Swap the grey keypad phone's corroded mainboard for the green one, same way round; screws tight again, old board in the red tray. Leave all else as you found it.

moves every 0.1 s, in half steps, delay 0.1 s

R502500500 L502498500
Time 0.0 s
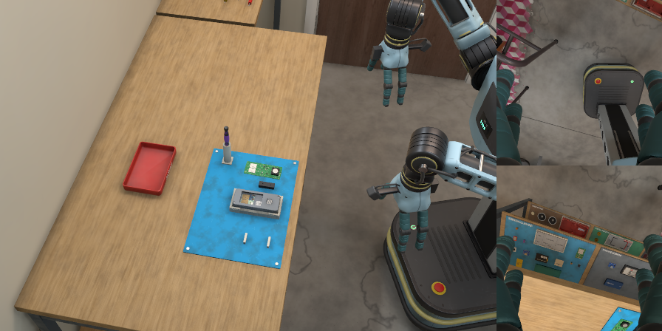C552 R585749512500600500517500402112t519434631i519566631m481566631r481434631e619708580 L577746407500600500482500598112t519566631i519434631m481434631r481566631e649709388

R502496500 L502496500
R502488500e498490498 L502488500e498490500
R502474502e498476500 L502476502e498476500
R502460502e498460500 L502460502e498460500
R502448502e500450500 L502448502e498450502
R502436502e500444496 L502436502e496444504
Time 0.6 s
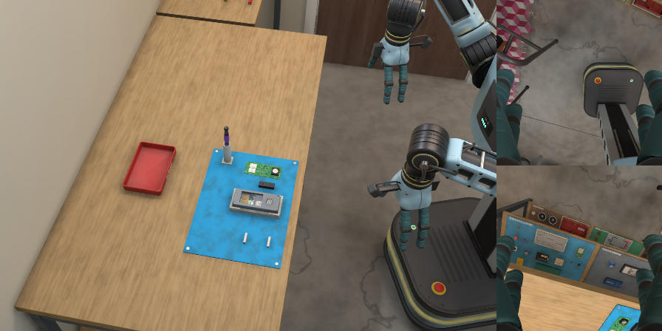C552 R585744512500600500517500402112t519434631i519566631m481566631r481434631e619703580 L577742407500600500482500598112t519566631i519434631m481434631r481566631e649704388

R502432500e500442496 L502432500e496442504
R502434500e500442496 L502434500e496442504
R502440500e500444498 L502438500e496444502
R502442502e500444498 L502442502e498444502
R502446502e498446500 L502444502e498446500
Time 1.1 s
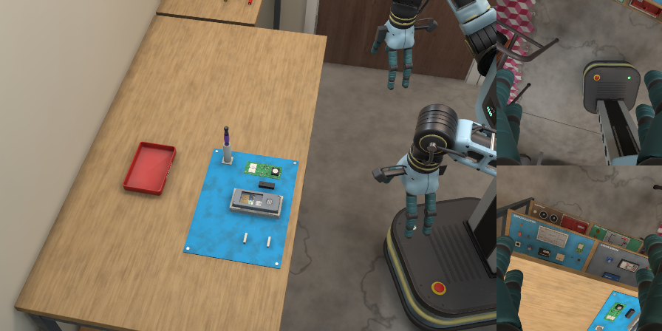C552 R585732512500600500518500402112t519434631i519566631m481566631r481434631e619692579 L577729407500600500482500598112t519566631i519434631m481434631r481566631e649692388

R502444502e498444500 L502444502e498444500
R502444500e498444498 L502444500e498444500
R502442500e500442498 L502442500e498444502
R502444500e498444498 L502444500e498446500
R502442502e498444498 L502440502e498444502
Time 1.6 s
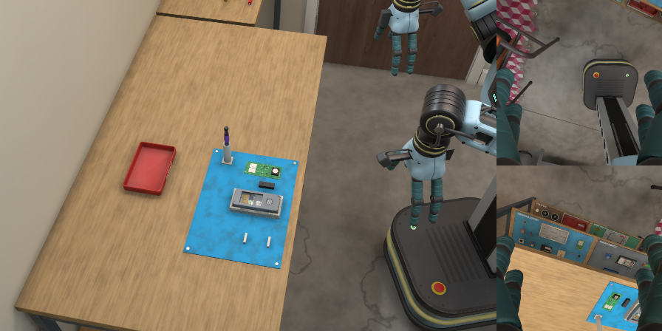C552 R585720512500600500517500402112t519434631i519566631m481566631r481434631e619680579 L577718407500600500482500598112t519566631i519434631m481434631r481566631e649681388

R502442502e498444498 L502442502e498444500
R502444502e498444500 L502444502e498444500
R502442500e498442498 L504442502e498444500
R502442500e498442498 L504442500e498444500
R502442500e500442498 L502442500e498442502
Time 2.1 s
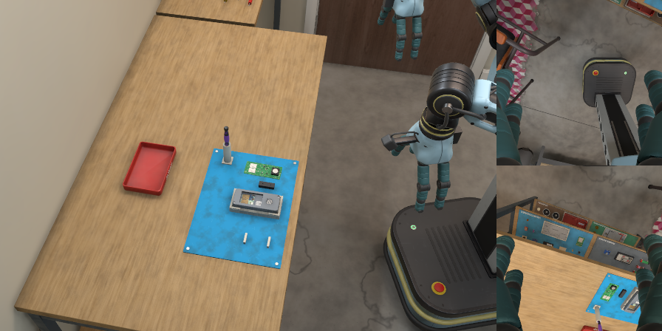C552 R585709512500600500517500402112t519434631i519566631m481566631r481434631e619669579 L577706407500600500482500598112t519566631i519434631m481434631r481566631e649669388

R502446502e498444500 L502444500e498444500
R502454502e498446502 L502452502e498444498
R502464502e496456502 L502464502e500456496
hold
L502490500
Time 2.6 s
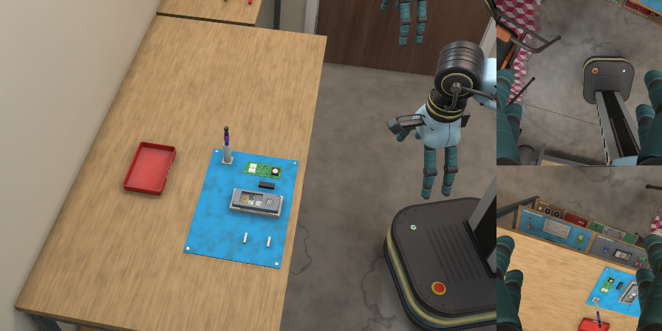C552 R585699512500600500517500402112t519434631i519566631m481566631r481434631e619659580 L577697407500600500482500598112t519566631i519434631m481434631r481566631e649659388

hold
hold
hold
hold
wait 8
R510520497500506500500t500509500i500491500m500491500r500509500 L502506502500516498500t500490500i500510500m500510500r500490500
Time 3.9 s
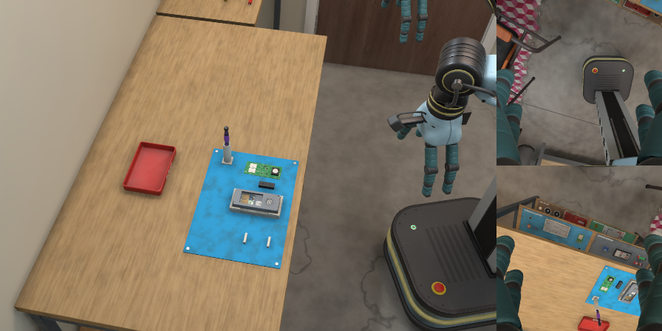C552 R585699512500600500517500402112t519434631i519566631m481566631r481434631e619659580 L577696407500600500482500598112t519566631i519434631m481434631r481566631e649659388

R516546495500514500500t500512500i500488500m500488500r500512500 L502514504500534498500t500488500i500512500m500512500r500488500
R525580492500524500500t500511500i500489500m500489500r500511500 L503524506499560494500t500489500i500511500m500511500r500489500
R531602489500530500500t500511499i500490499m500490499r500510499 L503534506499580492500t500489500i500511500m500511500r500489500e484516495
R535618489500534500500t500511499i500489500m500489500r500511500 L503540508497594490500t500489500i500511500m500511500r500489500
R537624489498536500500t500511493i500489496m500489496r500511496e492508503 L505544510497602490500t500489500i500511500m500511500r500489500
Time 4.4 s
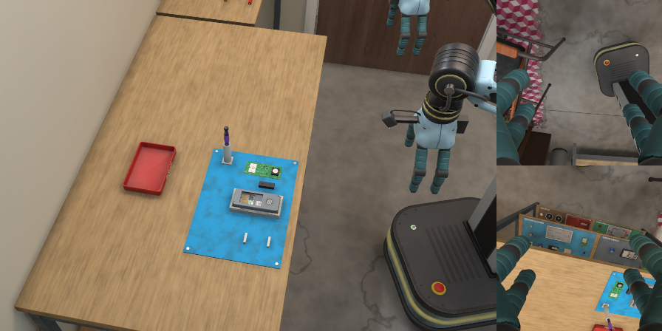C552 R589714510500600501502501400081t519452631i519550631m481550631r481450631e618661581 L577701407504600499522500597081t519548631i519450632m481450632r481550632e647662387

R539622486498536500500t500514486i500488489m500488489r500512489e510478481 L505544510495604490500t500498500i500504500m500504500r500496500
R537612487498534500500t500514485i500485484m500485484r500515484e534438451 L505544510495604492500t500488499i500518499m500518499r500482499
R529590491498528500500t500504500i500490498m500490498r500510498e544426436 L505544508493604493500t500497500i500504500m500504500r500496500
R522566496498522500500t500500499i500497495m500497495r500503495e541436438 L505544506493606493500t500486498i500520497m500520497r500480497
R512538499t500502498i500499499m500499499r500501499e526460457 L505544508491606495500t500504500i500496500m500496500r500504500
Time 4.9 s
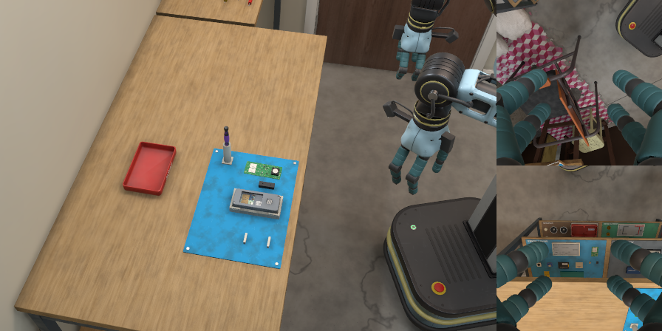C552 R596736508500600500481500402051t519466621i519533622m481533622r481467622e623652573 L578710409506599490582501558055t519536631i519465631m481465631r481535631e645665385

Rt500511493i500486494m500486494r500514494e514482477 L505544510491606495500t500505500i500494500m500494500r500506500
Rt500502497i500498496m500498496r500502496 L505544512490606497500
Rt500504498i500491496m500491496r500509496 L505544512490606499500
Rt500497499i500504497m500504497r500496497 L505544510490606501500e512518477
Rt500503498i500497498m500497498r500503498 L507546507490604503500e516520474
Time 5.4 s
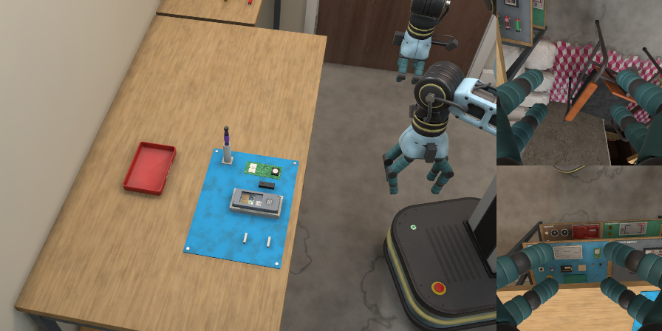C552 R596738508500600500478500402037t519472615i519526616m481526616r481474616e625649571 L578720410497598482599500487065t519541631i519460631m481460631r481540631e645670381

Rt500497500i500505499m500505499r500495499 L507544507490604503500e520522472
Rt500498500 L507544507490606505500e523528468
L507544509493606507500e527532465
Rt500499500 L507544507493606507500e533536463
L507544507495606509500e535542463
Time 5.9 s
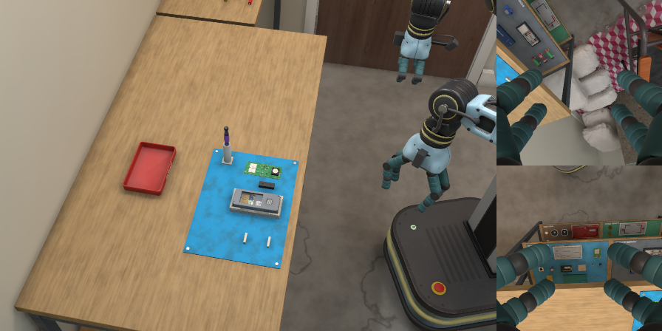C552 R596738508500600499478499402044t519470614i519530615m481530615r481470615e625649571 L578729412480597484565500424065t519541631i519459631m481459631r481541631e651675375

L507544505495606509500e537546463
L505544506497604510500e539548464
L505544506499604510500e539550466
L505540506499594510500e536544473
L504534504501584510500
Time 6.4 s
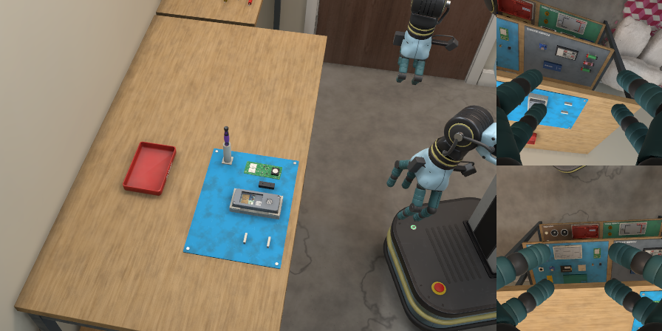C552 R596738508500600500478500402045t519470614i519531615m481531615r481469615e625649571 L579738413468595501498500400065t519541631i519459631m481459631r481541631e658684368

L504526504501562508500
L502516504500542504500
L502508502500522502500
hold
L502500502
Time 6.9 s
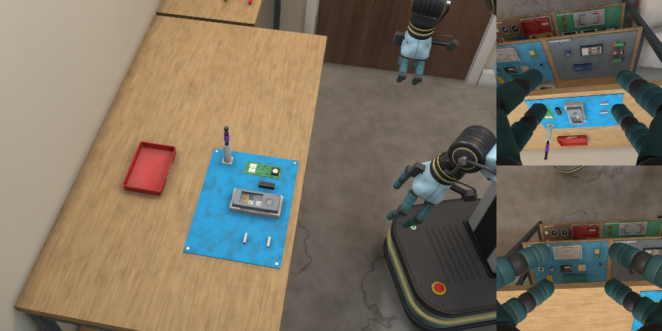C552 R596738508500600500478500402045t519470614i519531615m481531615r481469615e625649571 L579742414466594511468500405065t519541631i519459631m481459631r481541631e662688366

hold
hold
hold
hold
R504498504 L504498504
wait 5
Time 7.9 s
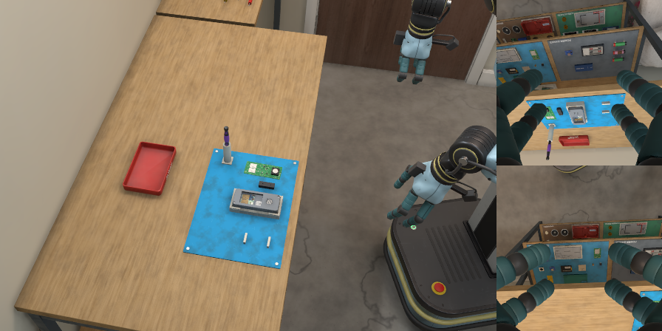C552 R596738508500600500478500402045t519470614i519531615m481531615r481469615e625649571 L579742414466594511468500405065t519541631i519459631m481459631r481541631e662689366

B505500501
B513501503
B522502506
B530502509
B539503511
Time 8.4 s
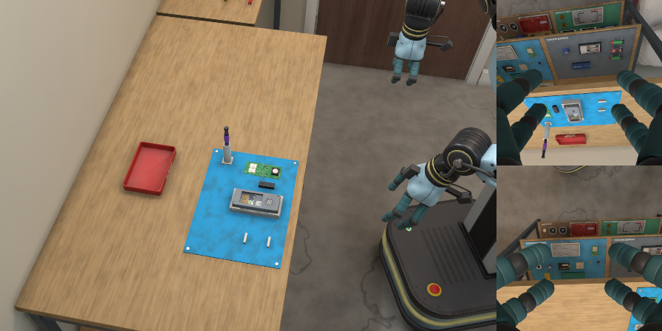C552 R589738505500600500480499402045t519470614i519531615m481531615r481469615e616649568 L573741410466593511470500405065t519541631i519459631m481459631r481541631e656688363

B546504513
B552504514
R500500500 B556504515
B559505516
B560505517
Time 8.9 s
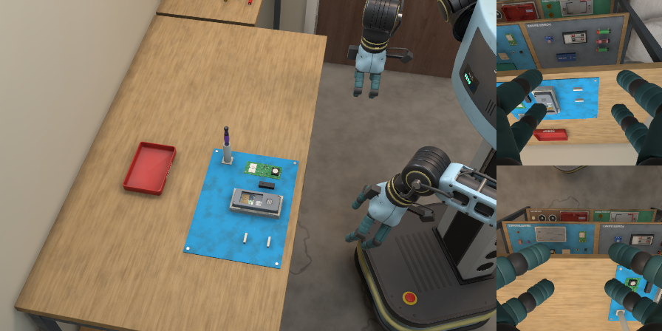C552 R561738493500600500485500401045t519470614i519531615m481531615r481469615e586649557 L551742397466594509475500403065t519541631i519459631m481459631r481541631e636688355

B559505517
B558504516
B555504515
B550504513
B543504512
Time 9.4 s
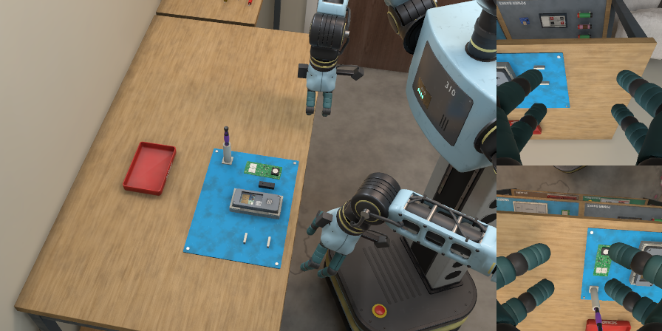C552 R533738478500600500490500400045t519470614i519531615m481531615r481469615e554649544 L528742382466594507480500402065t519541631i519459631m481459631r481541631e616689344

B537503510
B529502508
B520501505
B510500503
hold
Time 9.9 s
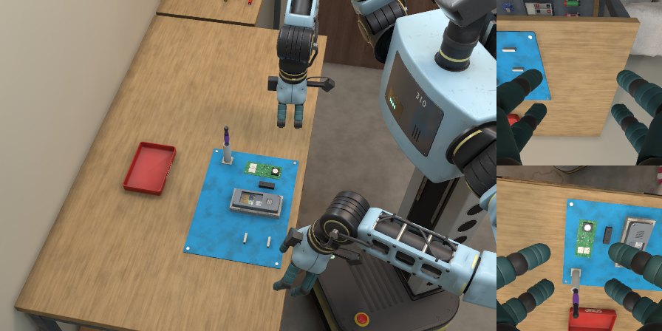C552 R520738470500600500493500400045t519470614i519531615m481531615r481469615e540649537 L518742374465594506483500402065t519541631i519459631m481459631r481541631e607689339

L504496504
hold
hold
hold
hold
